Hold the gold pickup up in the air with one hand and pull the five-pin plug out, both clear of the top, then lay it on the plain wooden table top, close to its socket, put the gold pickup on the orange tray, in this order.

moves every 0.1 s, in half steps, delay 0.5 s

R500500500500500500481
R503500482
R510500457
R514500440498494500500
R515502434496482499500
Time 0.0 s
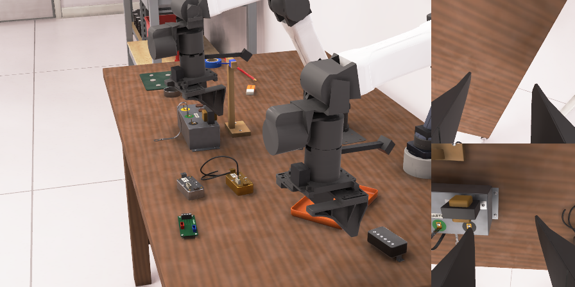C523 R494649652502600501536500407075 L549650514502600501537500407075

R511504443492470500500
R508504457490462500500
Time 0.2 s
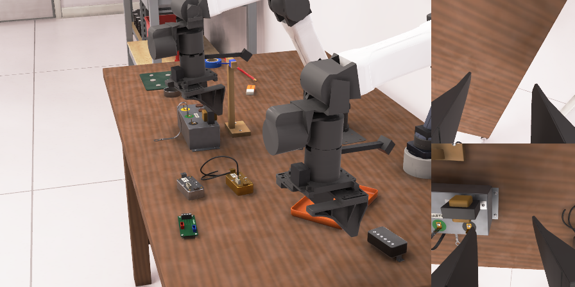C523 R494649652502600501536500407058 L549650514502600501537500407075

R507504467488456500500
R506504471486454499500
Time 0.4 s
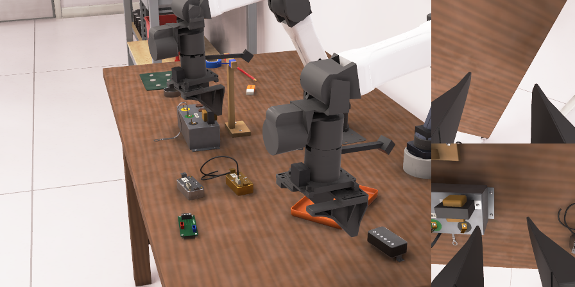C523 R495649648502600500536500407056 L549650514502600501537500407075

R506504471486454499500
R506506471486452499500
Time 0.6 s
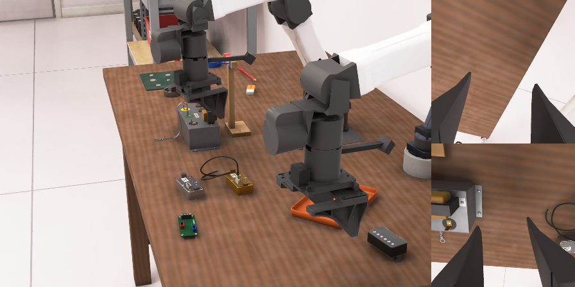C523 R497649642502600498544498410056 L549650514502600501537500407075

R508506469485452501500
R508506469485454501500
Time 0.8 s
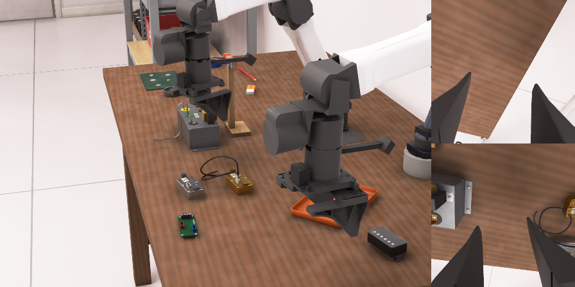C523 R498649639502600496551495414056 L549650514502600501537500407075

R508506471485454503500
R508504471485454503500
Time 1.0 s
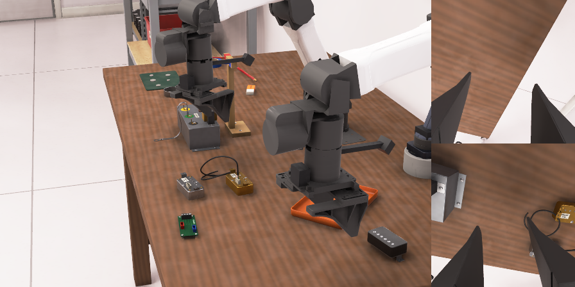C523 R498649637503600492563492422056 L549650514502600501537500407075

R508504471485454503500
R508502469485454505500
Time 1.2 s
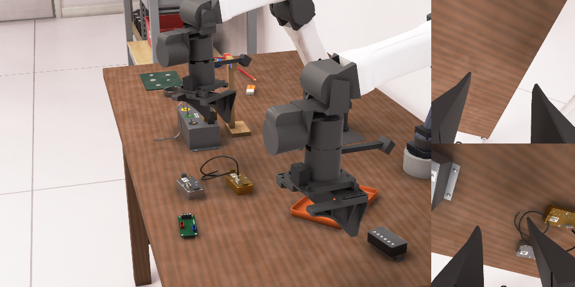C523 R498649635504599489573489432056 L549650514502600501537500407075

R508500467484452507500
R510502469484452507500
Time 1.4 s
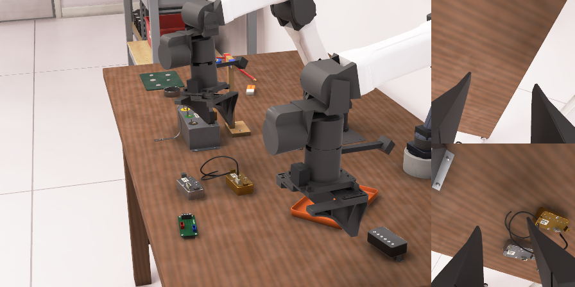C523 R499650632506599485581487443056 L549650514502600501537500407075

R510504469482454507500
R508506469483454505500
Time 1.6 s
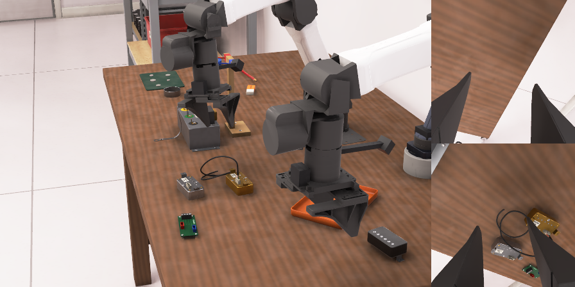C523 R500651630508598482588485455056 L549650514502600501537500407075

R508506467482454507500
R508506467482454507500
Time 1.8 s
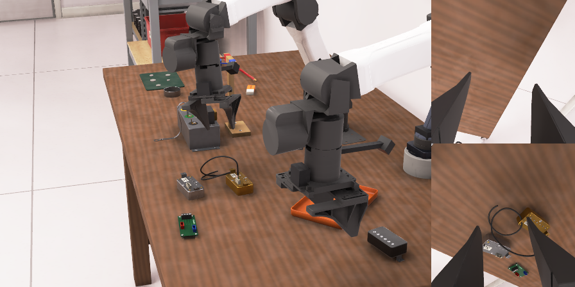C523 R500651627509597479594485468056 L549650514502600501537500407075

R510506467482454507500
R508504467482454509500
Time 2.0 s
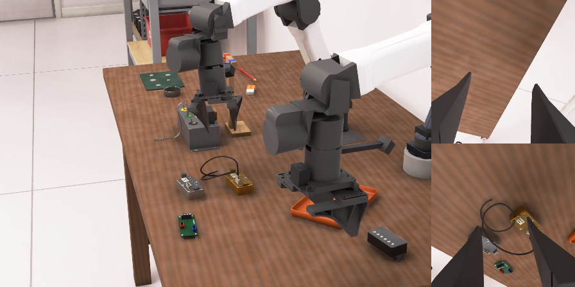C523 R501651624510596476597485483056 L549650514502600501537500407075

R508504467482456509500
R509506465482456509500
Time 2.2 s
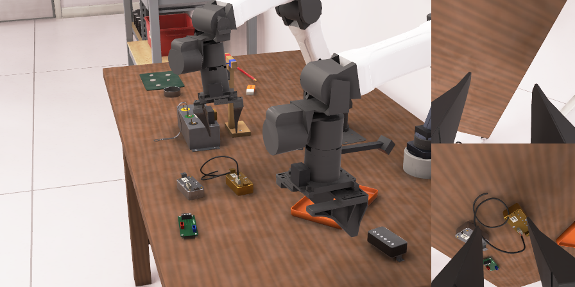C523 R502652621513595472599487500056 L549650514502600501537500407075

R508504469482460509500
R507502475484466507500
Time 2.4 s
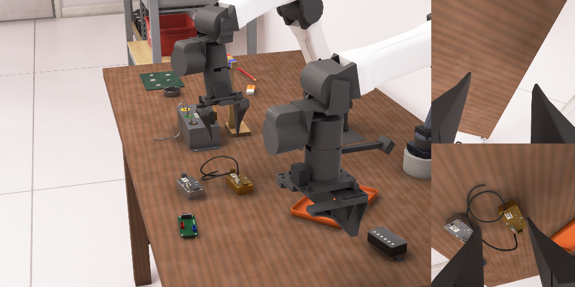C523 R502653619515594470599488510056 L549650514502600501537500407075

R505500483489478504500
R504498491493488503500
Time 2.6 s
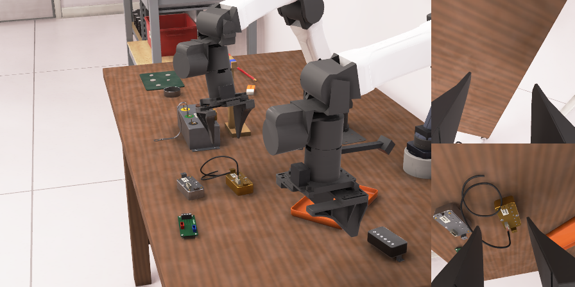C523 R503653616517593467597491524056 L549650514502600501537500407075

hold
hold
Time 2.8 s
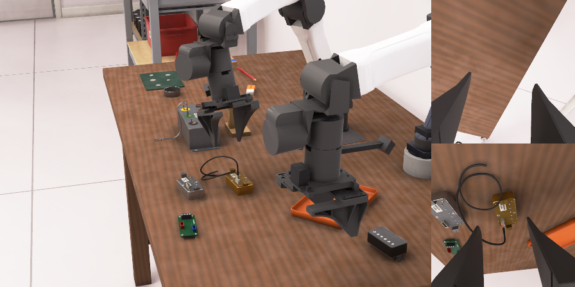C523 R504654614519592465593495536056 L549650514502600501537500407075

R524502492489504496497
R543508488479510492497
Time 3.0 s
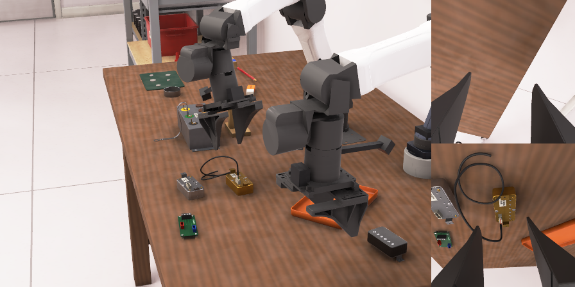C523 R504655612521590463589498545056 L549650514502600501537500407075

R543526480474514489500
R528544473472516488500
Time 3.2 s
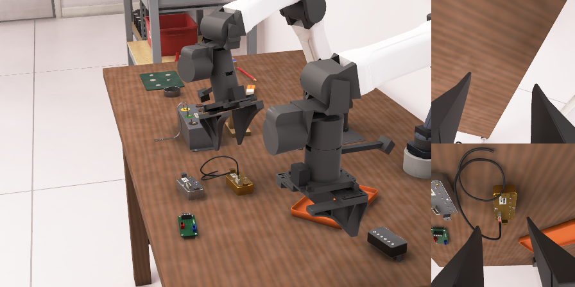C523 R504655611521590462588499548056 L549650514502600501537500407075

R512564462470516488500
R506572458472516486500
